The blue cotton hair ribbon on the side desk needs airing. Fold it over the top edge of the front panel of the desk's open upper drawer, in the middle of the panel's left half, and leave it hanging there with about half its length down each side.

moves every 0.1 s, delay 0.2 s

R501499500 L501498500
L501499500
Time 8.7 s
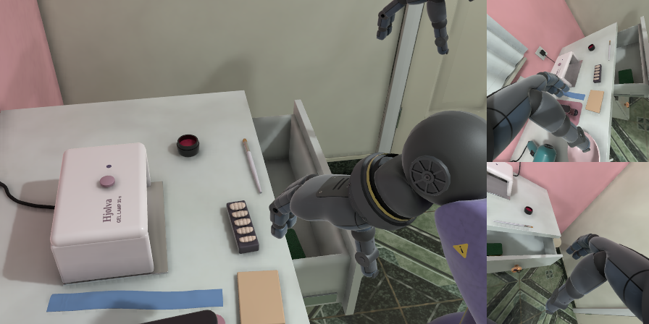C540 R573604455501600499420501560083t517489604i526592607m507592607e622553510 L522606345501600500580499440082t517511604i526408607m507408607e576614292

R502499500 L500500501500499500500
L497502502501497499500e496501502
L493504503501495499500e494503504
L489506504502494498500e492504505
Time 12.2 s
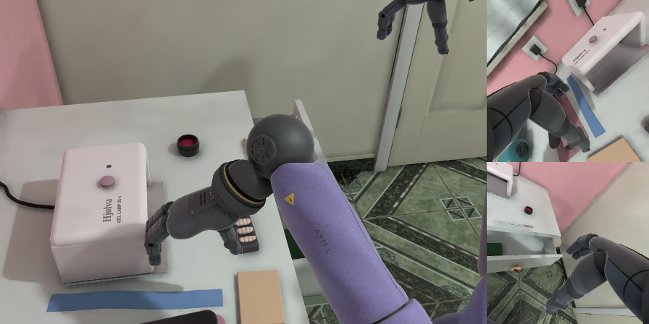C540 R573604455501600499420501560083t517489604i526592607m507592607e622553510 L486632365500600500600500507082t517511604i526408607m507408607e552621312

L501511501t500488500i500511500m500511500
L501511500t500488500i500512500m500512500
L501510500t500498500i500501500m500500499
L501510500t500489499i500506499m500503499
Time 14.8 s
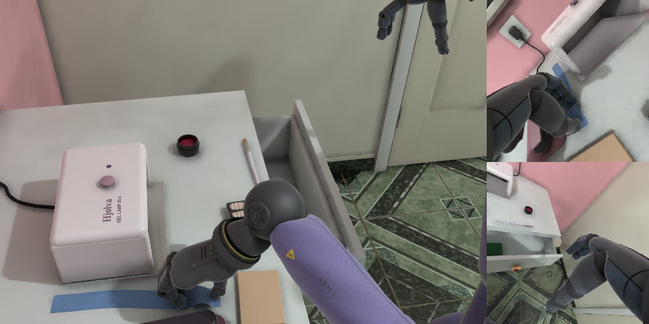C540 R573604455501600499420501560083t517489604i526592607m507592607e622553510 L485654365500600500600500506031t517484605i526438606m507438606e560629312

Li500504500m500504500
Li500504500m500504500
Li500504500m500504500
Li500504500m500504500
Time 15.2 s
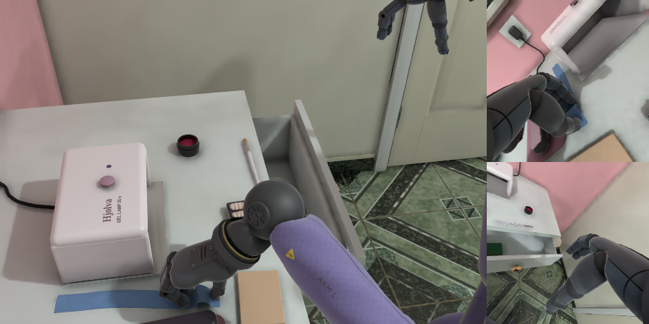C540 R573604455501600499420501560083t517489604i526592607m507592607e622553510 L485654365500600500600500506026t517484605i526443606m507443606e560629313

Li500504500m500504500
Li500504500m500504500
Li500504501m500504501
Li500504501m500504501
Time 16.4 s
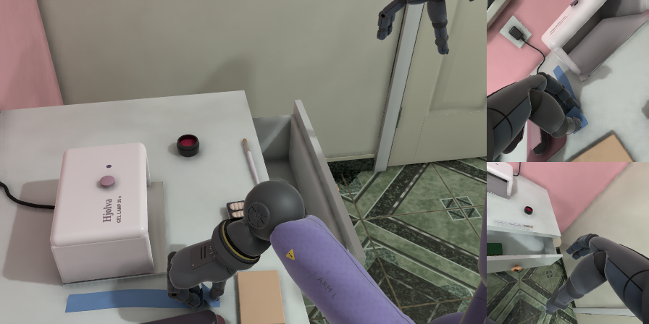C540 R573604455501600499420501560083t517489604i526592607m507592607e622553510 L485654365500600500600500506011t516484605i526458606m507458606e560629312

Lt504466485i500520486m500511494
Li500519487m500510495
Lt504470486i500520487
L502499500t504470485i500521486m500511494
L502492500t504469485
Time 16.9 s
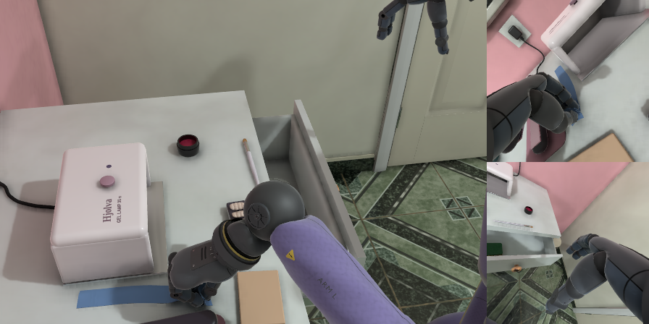C540 R573604455501600499420501560083t517489604i526592607m507592607e622553510 L485655365500600500600500506000t517472604i526461604m507461604e560629312

L501483500t504468484m500511494
L501473500
L501470500t504467484
L502474500
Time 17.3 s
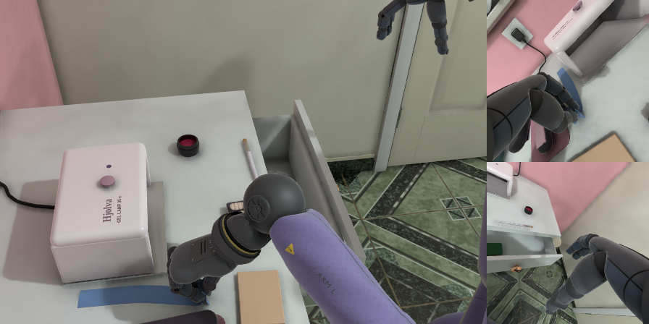C540 R573604455501600499420501560083t517489604i526592607m507592607e622553510 L485651365500600500600500506000t517473604i526462605m507462605e559628312

L502480500e492491499
L501488500
hold
hold
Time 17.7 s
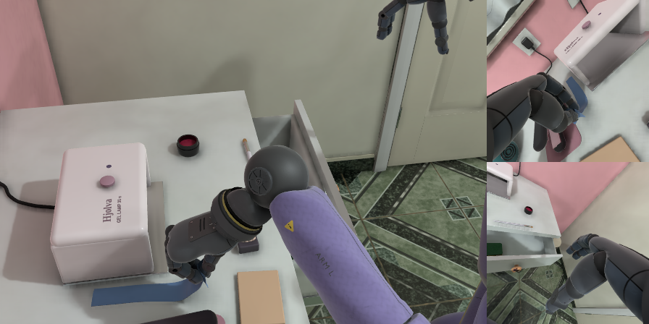C540 R573604455501600500420501560083t517489604i526592607m507592607e622553510 L485641365500600500600500506000t517473605i526462605m507462605e556625312

hold
R502497500 L502497500
R502492500e502496500 L502492500e500497503
R502485500e504490499 L502485500e501492505
R502479499500500501500e505485498 L502478499e502486506
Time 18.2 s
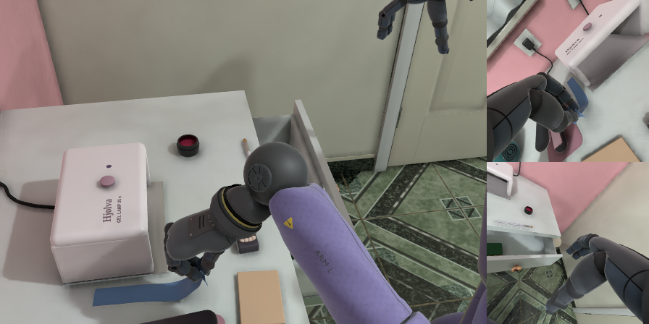C540 R573604455501600499420501560083t517489604i526592607m507592607e622553510 L485640365500600500600500506000t517473605i526462605m507462605e555624312

R502475500e507481497 L502475499500500501500e501483506
R502471500e508478497 L501471500e499481506
R502475500e507480497 L501474501e499481506
R501478501e506481497 L501477500e500481505
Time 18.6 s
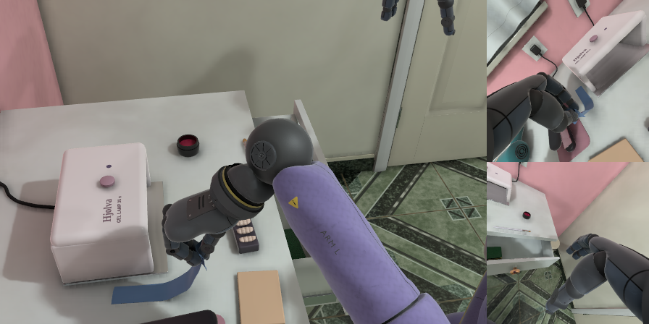C540 R573594455500600500420500560083t517489604i526592607m507592607e624546509 L485631364499600500600501506000t517473605i526462605m507462605e556618313

R501479501e505482498 L501478499e501482504
R502478501e505481497 L501478500e500481504
R502480500e505482497 L502479500e501482504
R501480500e504482497 L502479500e501482505
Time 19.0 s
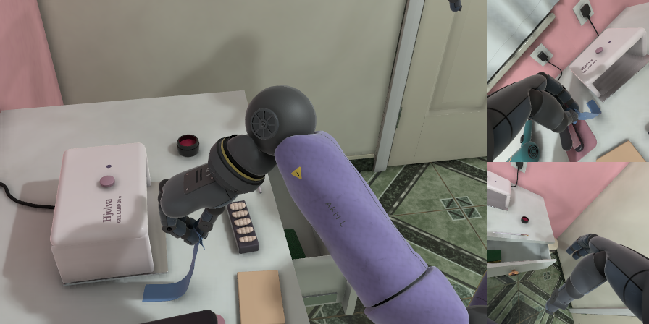C540 R573585455500600499420501560083t517489604i526592607m507592607e627537508 L485621364499600500600501506000t517473605i526462605m507462605e556610315

R501478501e504481497 L501477500e500481505
R501478501e504481498 L501478500e500481505
R501481500e504482498 L501481500e501482505
R501480500e503482497 L501480501e501482505
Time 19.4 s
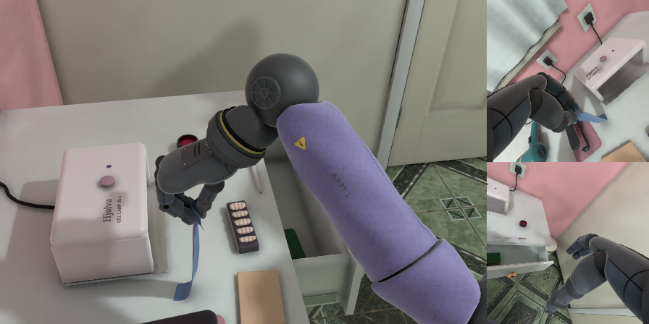C540 R573576455500600500420501560083t517489604i526592607m507592607e630528507 L485612365499600500600501506000t517473605i526462605m507462605e557602316

R502479501e503482498 L501478500e500481505
R502480501e503483498 L502479500e501482506
R501485501e502484498 L502484500500499500500e503484506
R501491500e501490499 L501490501e502490506
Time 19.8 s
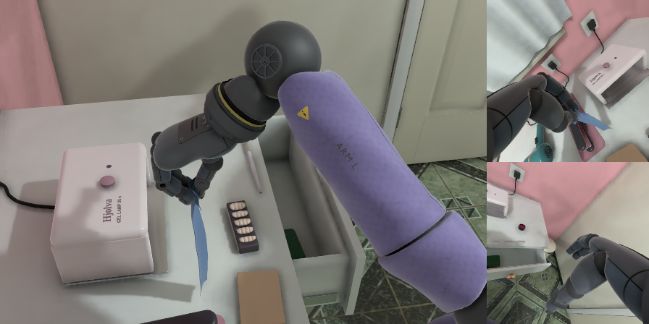C540 R573567455500600499420501560083t517489604i526592607m507592607e631520506 L485604365500600500600500506000t517473605i526462605m507462605e558594318

R501496500500500500500e500498500 L501496500e501497505
hold
hold
hold
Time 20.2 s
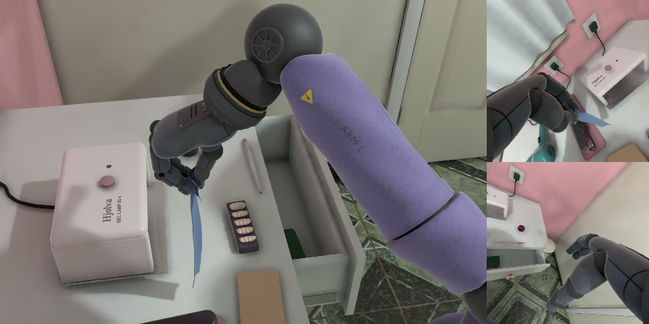C540 R573565455501600499420501560083t517489604i526592607m507592607e632516506 L485601365500600500600500507000t517473605i526462605m507462605e559590320

L502497500500500500500
hold
L504498503
L509498509500500499500
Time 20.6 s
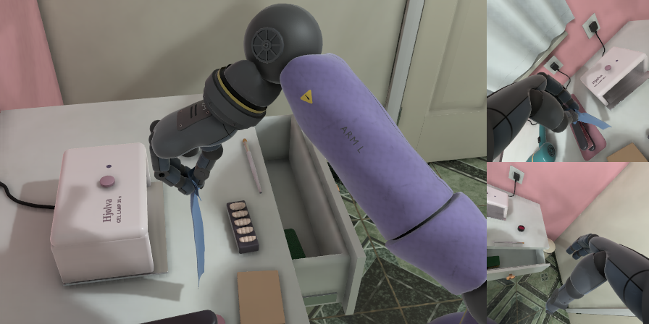C540 R573564455501600499420501560083t517489604i526592607m507592607e632516506 L485601365500600500600500507000t517473605i526462605m507462605e559590320

L517498517500499498500
L524498526500499497500
L530498532500499496500
L534498537501498495500
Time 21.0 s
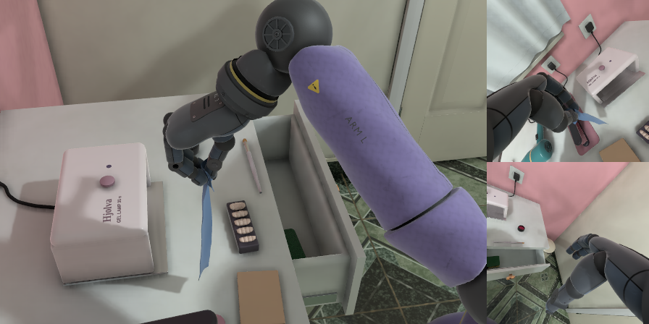C540 R573564455501600499420501560083t517489604i526592607m507592607e632516506 L490601370502600500600498507000t517473605i526462605m507462605e559591322

L536499538501498495500
L533499535500498495500
L531498533501499496500e488494513
L531498534501499496500e475473495
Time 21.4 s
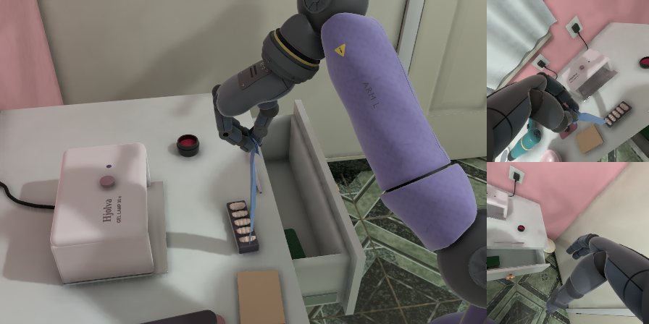C540 R573564455501600499420501560083t517489604i526592607m507592607e632516506 L504601386509600501599491510000t517473605i526462605m507462605e558595332

L532500534501499495500e468462493
L534505533501498494500e473467504
L535514533501497493500e483483515
L533523530t504467483e494498520
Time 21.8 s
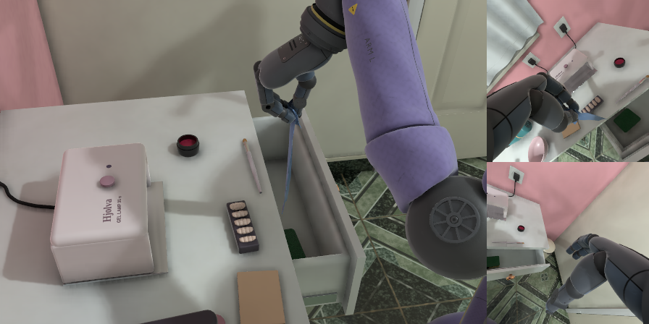C540 R573564455501600499420501560083t517489604i526592607m507592607e632516506 L517601400515599502598485512000t517473605i526462605m507462605e550587333

L530532525500499502500e504511517
L524539516499500506500
L519545509499500507500
L515548504499500507500
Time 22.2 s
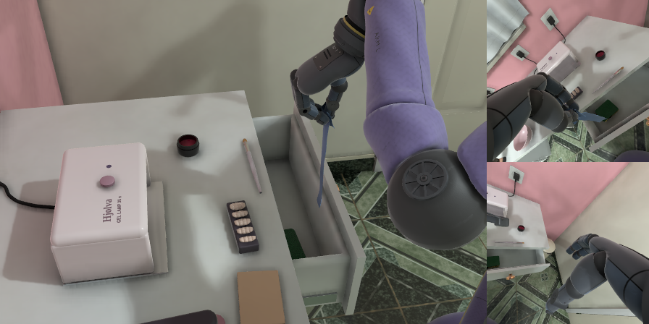C540 R573564455501600499420501560083t517489604i526592607m507592607e632516506 L530613412516599502598484514000t517473605i526462605m507462605e547585340

L513549502500500507500
L513547502500500507500e515515500
L514544502499500507500e514514503
L517538502499500508500e514514506
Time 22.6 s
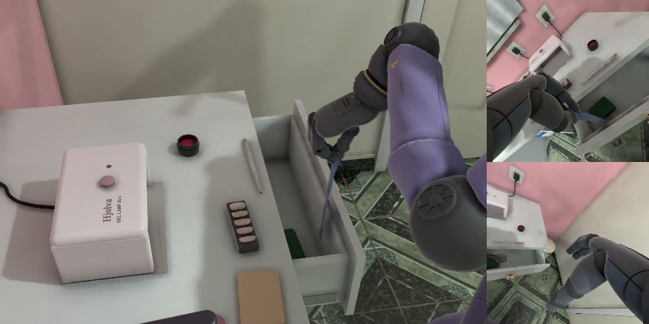C540 R573564455501600499420501560083t517489604i526592607m507592607e632516506 L535634414505600500599495515000t517473605i526462605m507462605e554593340

L522529503499500509500
L526521503499500510500
L529517504498500511500
L528516504498500511500
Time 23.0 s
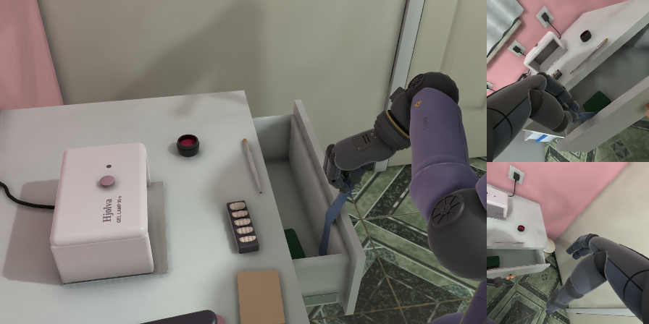C540 R573564455501600499420501560083t517489604i526592607m507592607e632516506 L543650415493600499599508515000t517473605i526462605m507462605e560599343

L525516503498500511500
L520517502499500511500
L516518502499500510500
L512519501499500509500
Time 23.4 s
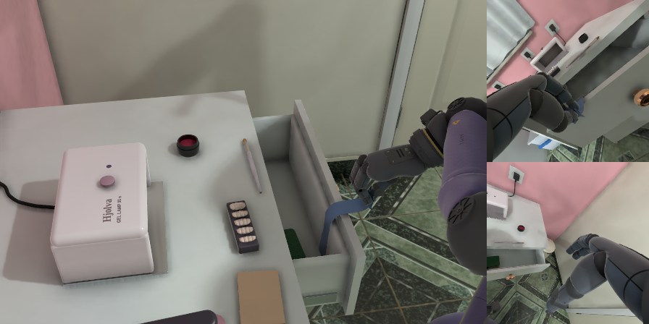C540 R573564455501600499420501560083t517489604i526592607m507592607e632516506 L553657416476597496596524514000t517473605i526462605m507462605e568606348

L507521501499500509500e512506513
L504522500499500507500e510505513
L501520500499500506500
L500514499499500504500
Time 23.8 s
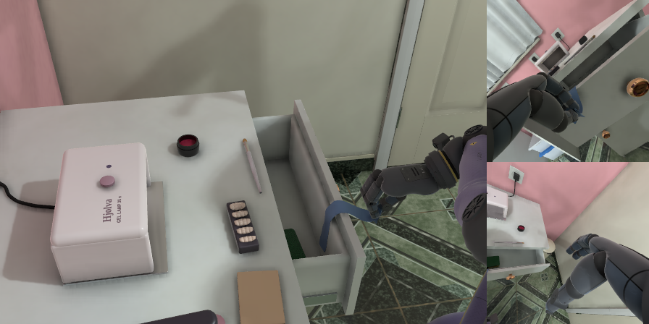C540 R573564455501600499420501560083t517489604i526592607m507592607e632516506 L557666417463593494592538513000t517473605i526462605m507462605e575609353

L500506499
hold
hold
hold
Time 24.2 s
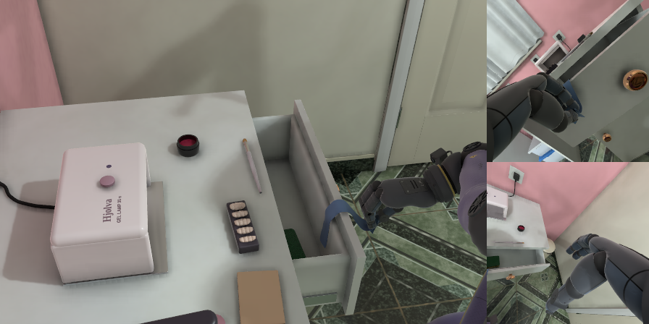C540 R573564455501600499420501560083t517489604i526592607m507592607e632516506 L556671417458591493590542513000t517472605i526462605m507462605e578611356

hold
L500499500
hold
L500499500
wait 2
L501499500t504469486i500517487m500508495
L502500500t502485495i500501497m500494500
Lt500507501i500481501m500479502
L502500500t499518501i500472501m500470501
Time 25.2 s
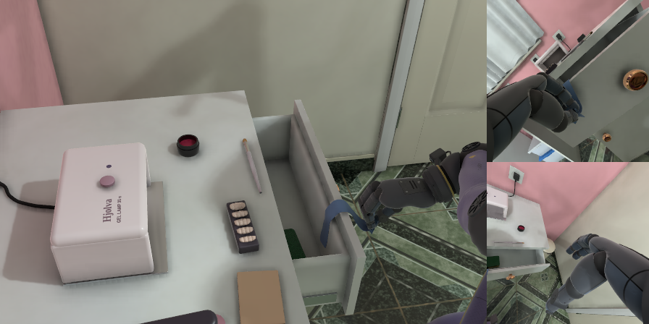C540 R573564456501600499420501560083t517489604i526592607m507592607e632516506 L556672417459591493590542513000t517472605i526461605m507461605e578611356

L502500500t499523501i500471500m500472500
L504500500t500515500i500484499m500484499
L510497501t500506500i500494500m500494500
L516491502t500501500
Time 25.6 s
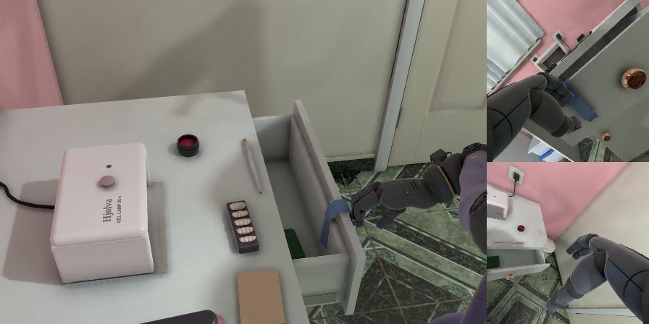C540 R573564456501600499420501560083t517489604i526592607m507592607e632516506 L557672417459591493590542513039t516487606i526432606m507432606e578611356

L517481502501500497500
L514472501501500494500
L508463500501500491500e486494491
L505457500502500489500m500501500e483492491
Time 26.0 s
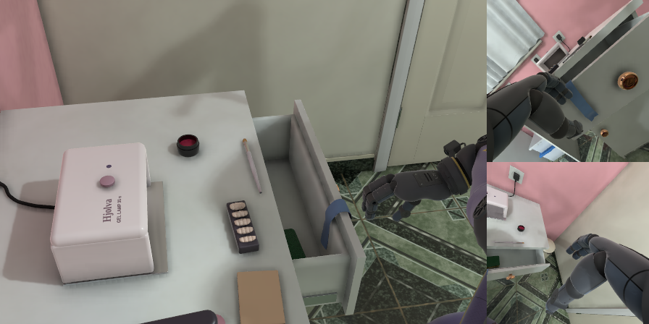C540 R573564456501600499420501560083t517489604i526592607m507592607e632516506 L563667418461592494591539513045t517490605i526429607m507429607e579612356

L503458501502500489500e493497490
L502464501501500490500e511505488
L501473500500500493500e521509490
L501481499500500496500e519508494
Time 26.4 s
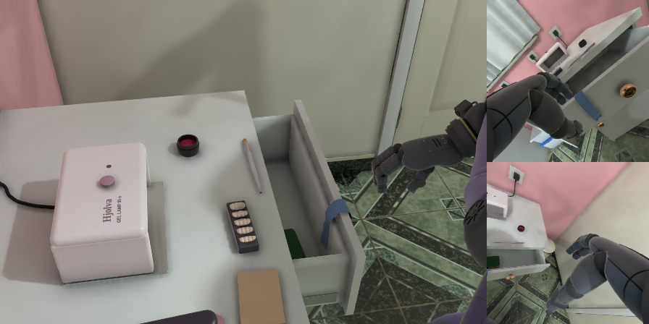C540 R573564456501600499420501560083t517489604i526592607m507592607e632516506 L565650419477597497596523514044t516490605i526430607m507430607e575610351

L501489499e511505498
hold
hold
hold
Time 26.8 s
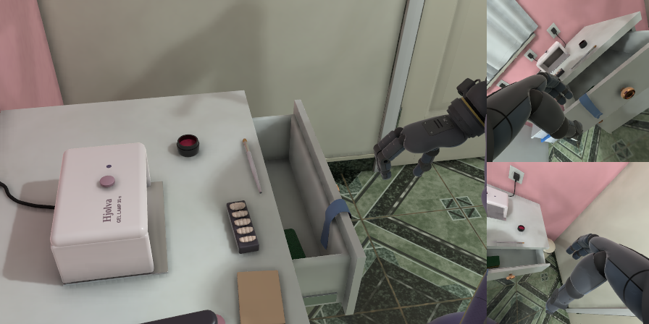C540 R573564455501600499420501560083t517489604i526592607m507592607e632516506 L566644418483598497598517514044t516490605i526430607m507430607e582613348

L501499500501500500500
hold
hold
hold
hold
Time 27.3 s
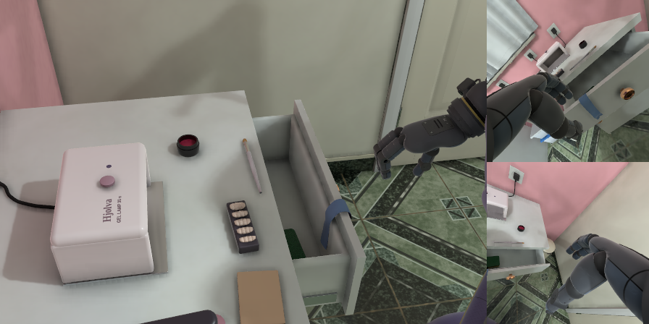C540 R573564455501600499420501560083t517489604i526592607m507592607e632516506 L566644418483598497598517514044t516490605i526430607m507430607e582613348

hold
hold
hold
hold
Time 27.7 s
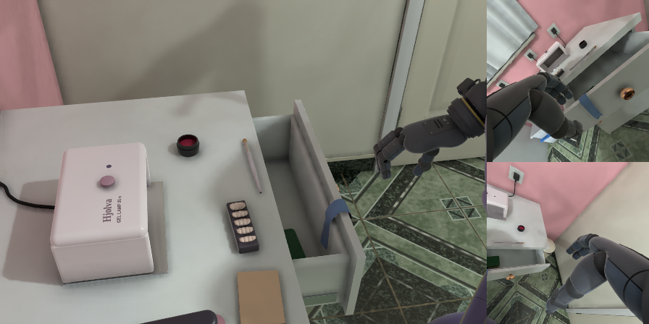C540 R573564455501600499420501560083t517489604i526592607m507592607e632516506 L566644418483598497598517514044t516490605i526430607m507430607e582613348

hold
hold
hold
hold
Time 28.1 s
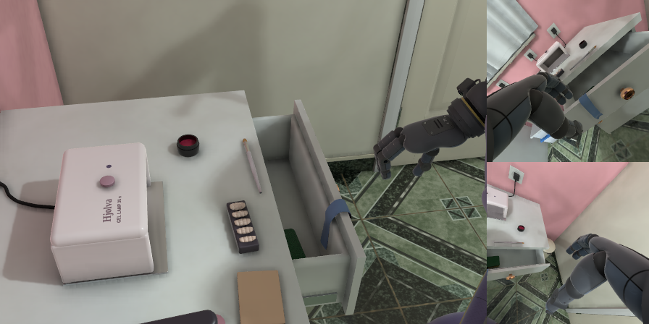C540 R573564455501600499420501560083t517489604i526592607m507592607e632516506 L566644418483598497598517514044t516490605i526430607m507430607e582613348

done
